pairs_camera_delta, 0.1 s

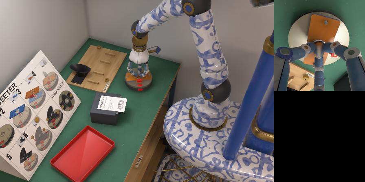R 9 -86 1516, -2 68 73, -18 72 -67, 16, tips 0 -17 147, 13 7 146, -14 7 146. Base. Camera 1946, 1 -67 -74

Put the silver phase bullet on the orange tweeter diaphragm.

position x=+0 y=+0 z=+0 rotation rx=-0.4 ry=+20.9 rz=+22.2 grip=-15 thumb thumb_x=+0 thumb_y=+13 thumb_z=-6 index index_x=-13 index_y=-9 index_z=-8 middle middle_x=+13 middle_y=-8 middle_z=-7 | base forward=+0 left=+0 turn_left=+0.0
